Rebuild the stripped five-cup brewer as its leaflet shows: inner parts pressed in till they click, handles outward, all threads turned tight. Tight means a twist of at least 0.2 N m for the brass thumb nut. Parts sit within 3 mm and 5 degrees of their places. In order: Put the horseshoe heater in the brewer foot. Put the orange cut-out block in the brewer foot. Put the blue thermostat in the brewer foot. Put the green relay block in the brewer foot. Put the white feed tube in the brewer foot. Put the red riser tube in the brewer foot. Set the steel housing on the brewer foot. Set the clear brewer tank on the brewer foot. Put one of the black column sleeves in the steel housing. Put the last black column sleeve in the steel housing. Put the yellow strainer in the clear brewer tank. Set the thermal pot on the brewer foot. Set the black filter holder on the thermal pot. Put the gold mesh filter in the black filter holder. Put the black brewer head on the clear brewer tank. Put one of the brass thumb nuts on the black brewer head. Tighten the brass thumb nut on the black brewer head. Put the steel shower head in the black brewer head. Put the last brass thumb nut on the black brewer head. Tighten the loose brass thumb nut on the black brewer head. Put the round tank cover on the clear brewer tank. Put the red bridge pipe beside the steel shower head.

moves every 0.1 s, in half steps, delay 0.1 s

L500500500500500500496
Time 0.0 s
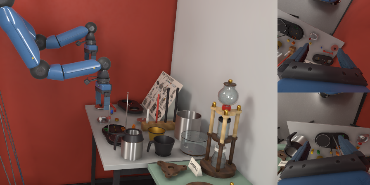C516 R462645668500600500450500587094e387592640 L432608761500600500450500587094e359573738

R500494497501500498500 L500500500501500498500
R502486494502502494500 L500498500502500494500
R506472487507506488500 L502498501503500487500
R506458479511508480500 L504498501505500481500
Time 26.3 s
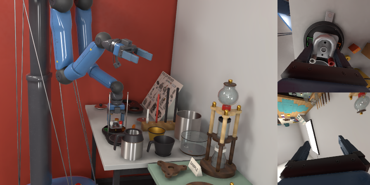C516 R512561587580521444558500582094e415601656 L479686707500600500597500526071e426600760

L500502500
L500506500
L500510500499500502500
L498514499
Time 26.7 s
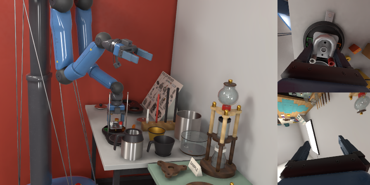C516 R512562587580521444558500582094e415601656 L479687707500600500597500526071e426600760

L498518499
L500518500
L500518500
L500518500
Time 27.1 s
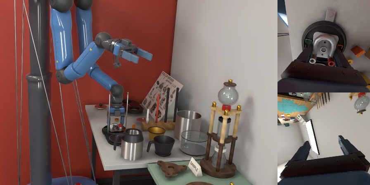C516 R512561587580521444558500582094e415601656 L479691707499600499597501526071e427600759

L500512500
L500514500
hold
L499516502
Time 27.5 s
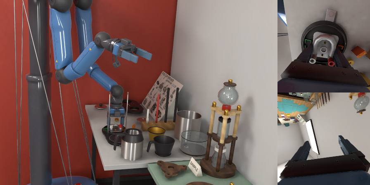C516 R511561587580521444558500582094e415601656 L479692707499600500597501526071e428600758

hold
hold
L499510502
L499506502500500500510
L500506500500500500508
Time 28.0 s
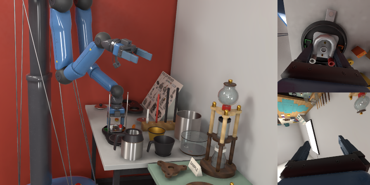C516 R511561587580521444558500582094e415601656 L479692707499600500597501526071e428600758

hold
hold
L500504500
hold
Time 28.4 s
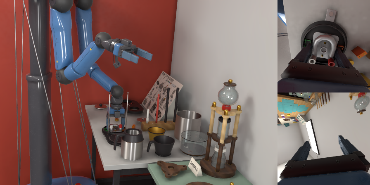C516 R512561587580521444558500582094e415601655 L479692707500600500597500526079e428600758

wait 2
L500492500
L500482500500498500500
L499466502500492500500
L499454502500486500500
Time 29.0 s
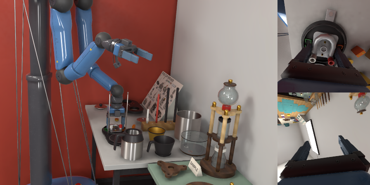C516 R512561587580521444558500582094e415601655 L479690707500600500596500527079e427600759

L500446500502478501500
L503442500502472501464
L509448505500468500500
L519460508500466500500
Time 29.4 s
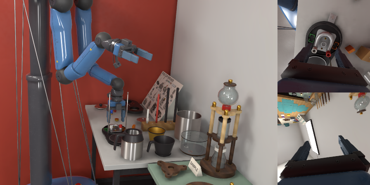C516 R512561587580521444558500582094e415601656 L479680707500600500592500539079e425601761

L534474512500466500500
L547486515500464500500
L553494517500464500500
L556500519500466500500
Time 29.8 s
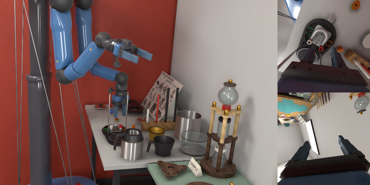C516 R512561587580521444558500582094e415601656 L485672709500600500579500561052e427600761

L556506519500466500500
L552514518501466498500
L547524518501466498500
L542532515501466498500
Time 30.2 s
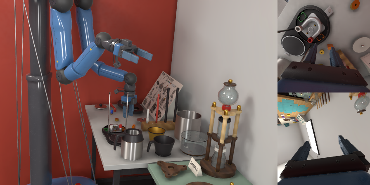C516 R512561587580521444558500582094e415601656 L499674713500600500557501582043e434599757

L536536513500468500500
L528534510500474500500
L521524506500482500500
L512514504501490498500
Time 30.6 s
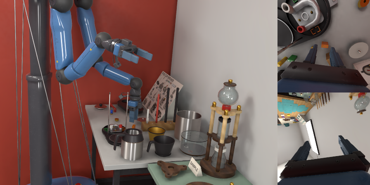C516 R512561587580521444558500582094e415601656 L506681716499600500538500592043e441597754

L504506501501496498500
L500502500500498500500
hold
hold
